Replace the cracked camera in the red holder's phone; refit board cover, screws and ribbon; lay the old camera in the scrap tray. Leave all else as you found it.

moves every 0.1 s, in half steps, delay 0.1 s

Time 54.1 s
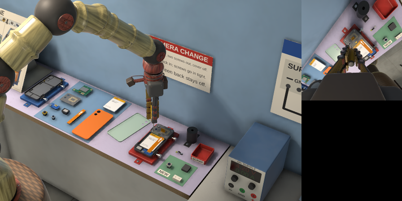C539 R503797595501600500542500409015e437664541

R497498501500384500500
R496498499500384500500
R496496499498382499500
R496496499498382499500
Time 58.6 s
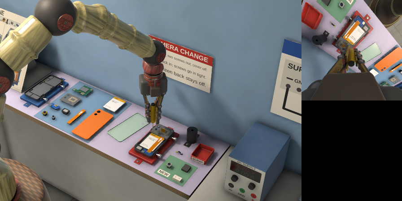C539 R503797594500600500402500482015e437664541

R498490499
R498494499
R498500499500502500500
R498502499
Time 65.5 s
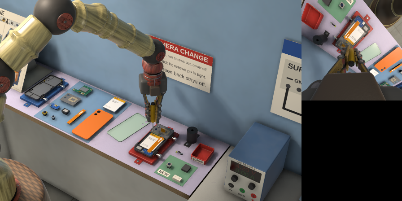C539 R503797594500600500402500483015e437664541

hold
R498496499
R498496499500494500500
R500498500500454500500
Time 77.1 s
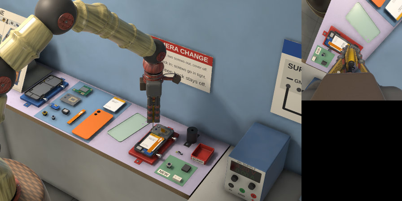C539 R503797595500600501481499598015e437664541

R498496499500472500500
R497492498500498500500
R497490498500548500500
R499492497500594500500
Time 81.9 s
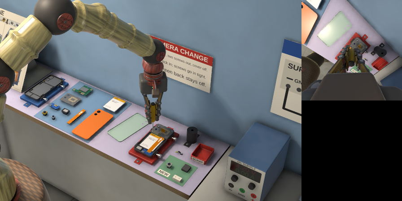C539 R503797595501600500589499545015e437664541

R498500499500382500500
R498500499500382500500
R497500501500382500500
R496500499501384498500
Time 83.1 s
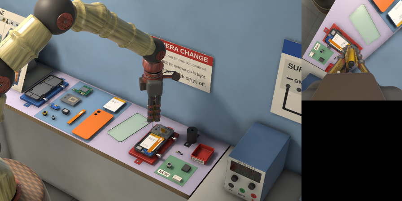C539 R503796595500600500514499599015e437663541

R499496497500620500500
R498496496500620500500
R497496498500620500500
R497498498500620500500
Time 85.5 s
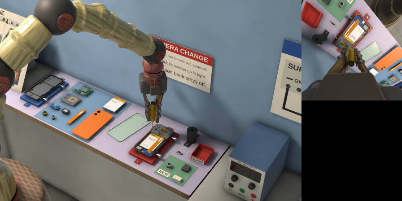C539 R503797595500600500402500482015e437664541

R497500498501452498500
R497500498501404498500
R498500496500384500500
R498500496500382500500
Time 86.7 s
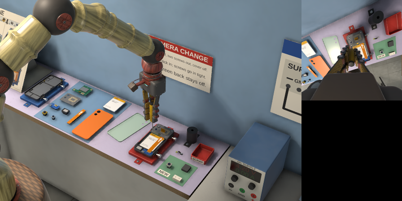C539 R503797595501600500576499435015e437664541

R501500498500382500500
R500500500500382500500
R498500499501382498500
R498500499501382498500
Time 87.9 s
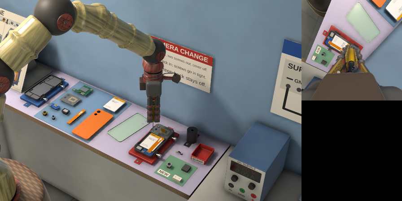C539 R503797595501600500480500598015e437664541

R497496498500474500500
R497492498500500500500
R498490499500548500500
R499492497500592500500
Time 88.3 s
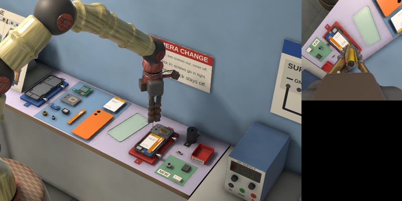C539 R503796595501600500493500600015e436664541

R499496497500614500500
R499496497500620500500
R499496497500620500500
R498496496500620500500
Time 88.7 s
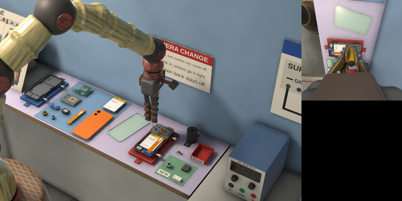C539 R503796595501600500572500570015e436664541

R497496498500620500500
R497496498500620500500
R497496498500620500500
R497498498500620500500
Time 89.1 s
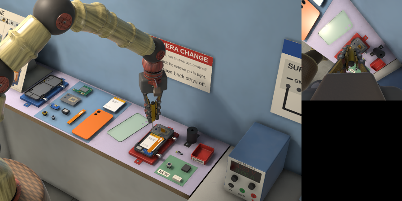C539 R503796595501600500599499489015e436663541

R497498498500620500500
R498496499500620500500
R498496499500620500500
R497496498500620500500
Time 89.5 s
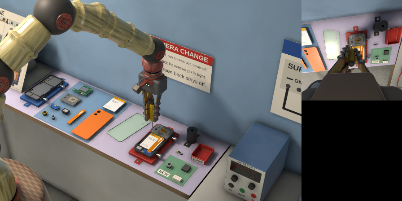C539 R503796595500600499555499416015e436664541

R497496498500620500500
R497496501500620500500
R497496501500620500500
R498498499501620498500
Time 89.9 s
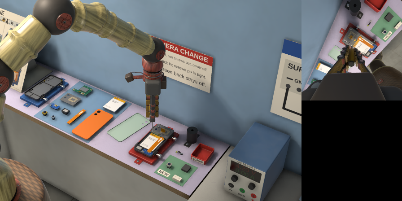C539 R502796595500600499481499402015e436664541

R498496499501620498500
R498496499500620500500
R500496500500620500500
R500498500500612500500
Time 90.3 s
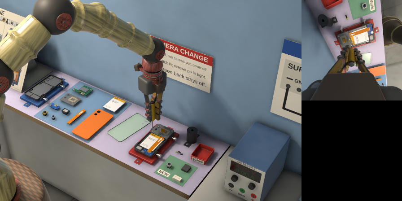C539 R503796595500600500408500462015e436664541

R498502499500572500500
R498504499
R498504499
R498500499501500498500
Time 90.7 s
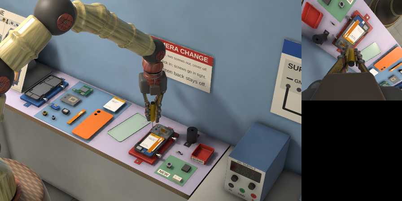C539 R503797595500600500402500482015e437664541

Re513496513
hold
hold
Re512504510
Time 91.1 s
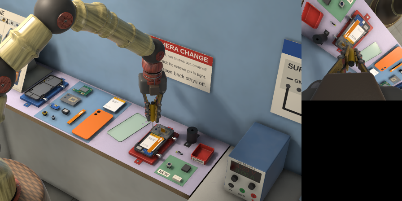C539 R503797595501600500402501483015e437663542

Re513502509
Re513502509
R498496499500492500500
R498498499500452500500
R497498498500410500500
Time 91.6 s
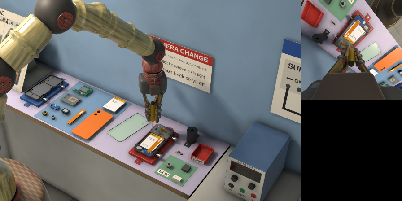C539 R503797595501600500405500469015e437663542

R498498496500388500500
R498498496500384500500
R498498496500384500500
R498500496500384500500
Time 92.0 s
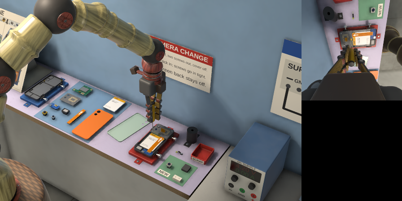C539 R502797595501600500459500409015e437663541

R498500496500382500500
R499500497500382500500
R499500497498384499500
R499500497498384499500
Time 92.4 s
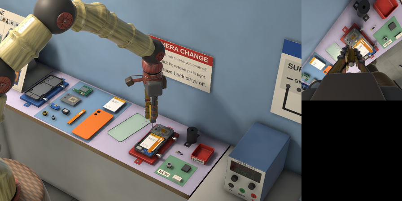C539 R503797595501600500552499415015e437663541

R499500497500384500500
R499500497500384500500
R499500497500384500500
R498500499498382499500
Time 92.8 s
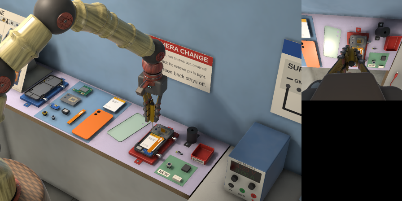C539 R503797595501600501599499483015e437663541

R498500499498382499500
R498500499500384500500
R498500499500384500500
R498500499500384500500
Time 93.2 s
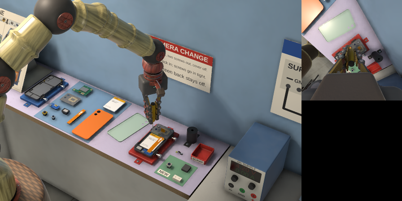C539 R503797595501600501584499555015e437663541

R498500499498382499500
R498500499498382499500
R498500499500384500500
R498500499500390500500
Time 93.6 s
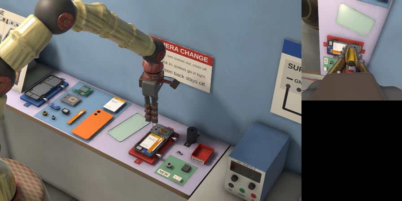C539 R503797595500600500513500599015e437664541

R498500499500416500500
R498500499501446498500
R498496499500474500500
R498492499500500500500
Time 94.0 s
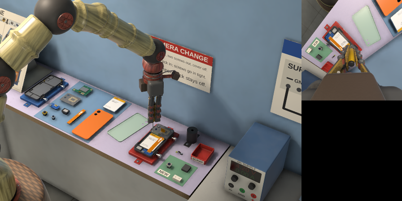C539 R503797595500600500469500595015e437663541

R498490499500548500500
R498492499500594500500
R499494497500616500500
R499496497500620500500
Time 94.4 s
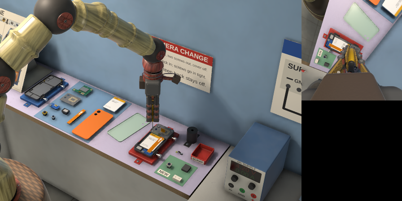C539 R503796595500600500525500597015e437663541

R499496497500620500500
R499496497500620500500
R499496497500620500500
R497496498500620500500
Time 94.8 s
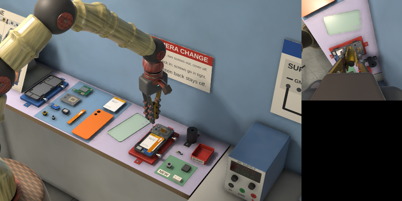C539 R503796595501600500595499532015e437663541

R497496498500620500500
R497496498500620500500
R497496498500620500500
R497496498500620500500
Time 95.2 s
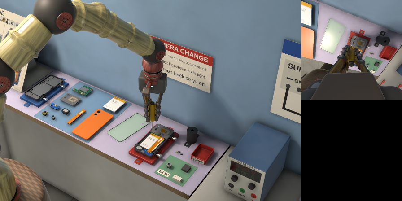C539 R503796594501600500590499457015e436663541

R496496499500620500500
R497498501500620500500
R498496499500620500500
R498496499502620501500
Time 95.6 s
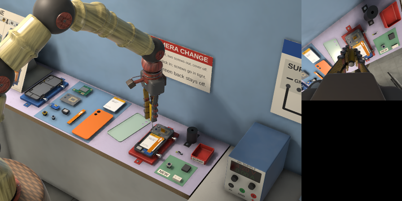C539 R502796595501600499524499403015e436663541

R498496499502620501500
R498498499500620500500
R497496501500620500500
R497496501500620500500
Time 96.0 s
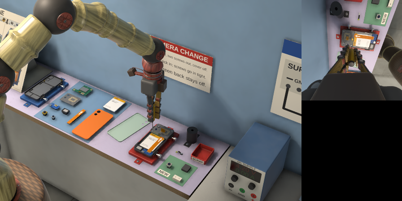C539 R502796595500600500441500420015e436663541

R498496499500620500500
R500498500500612500500
R500502500500570500500
R498504499500526500500
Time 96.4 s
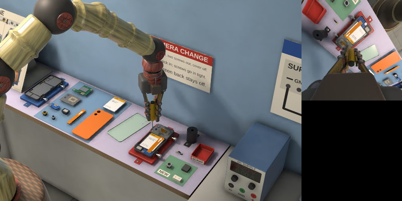C539 R503797595500600500402500482015e437663541

R498502499
hold
hold
hold
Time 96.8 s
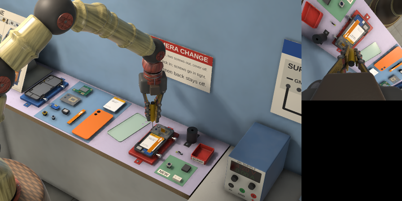C539 R503797595500600500402500482015e437664542

R498494499
R498488499500496500500
R499478497501482498500
R499470497501466498500
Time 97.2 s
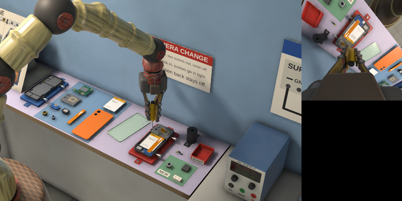C539 R503794595501600500404501474015e436663541

R509472497500452500500
R521480497500442500500
R544492498500428500500
R559496498499416497500
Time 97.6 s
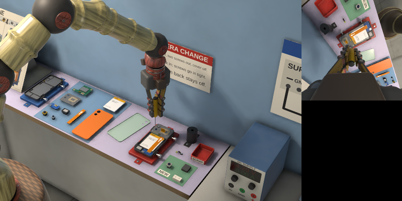C539 R508791595501600500421501439015e438663540

R560498496501420498500
R551498495502434497500
R534504496502464497500
R518512498501494498500
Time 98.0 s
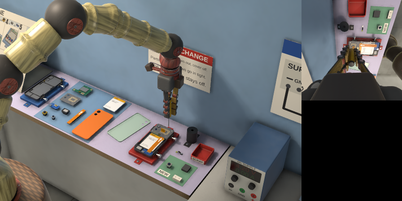C539 R519792595501600501456502410015e444667541

R507516500500516500500
R500514500500524500500
R497506501501516498500
R496498499501506498500
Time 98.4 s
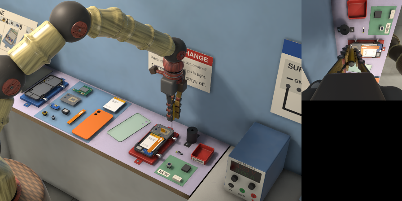C539 R520795595501600501446502416015e446670542

hold
hold
R498498499
hold
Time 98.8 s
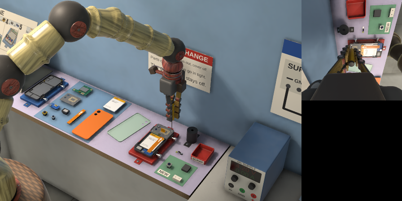C539 R520795595502600502446502416015e446669542

R498500499
R498504499
R498508499
R498506499
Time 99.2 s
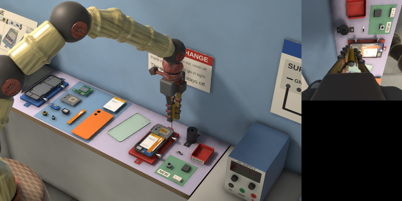C539 R520797595502600502446502416015e446670542

R498504499
hold
hold
R498500499498452499500
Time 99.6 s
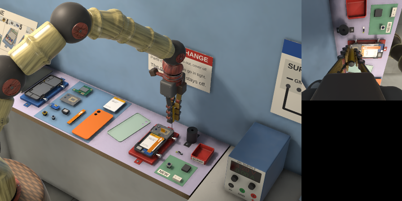C539 R520797595502600501448502414015e446671542

R498500499498404499500
R499500497499384497500
R499500497499382497500
R498500499499382497500
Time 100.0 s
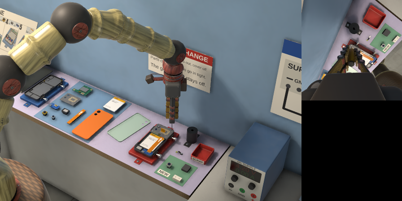C539 R520797595501600502529501404015e447671542

R498500499499382497500
R498500499499380497500
R498500499499380497500
R500500500498382496500
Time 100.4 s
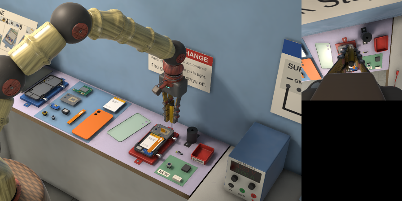C539 R521797594501600502587500450015e447671542

R500500500498382496500
R500500500499380497500
R498500499499380497500
R498500499499382497500
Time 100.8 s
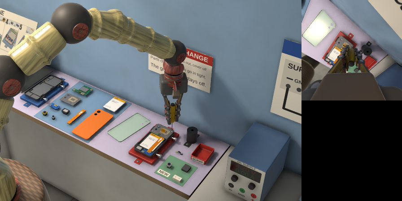C539 R521797595501600502594498534015e447671542

R498500499499382497500
R498500499499380497500
R497500501499380497500
R497500501499382497500
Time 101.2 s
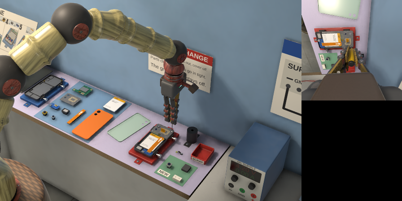C539 R521797595501600502525498597015e447671542

R497500501499386497500
R497500501499412497500
R498498499501446498500
R498494499501474498500
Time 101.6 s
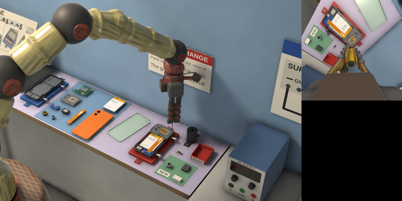C539 R521797595501600501473499596015e447671542

R498490499501498498500
R498490499501546498500
R498490499502594501500
R497494498501616503500
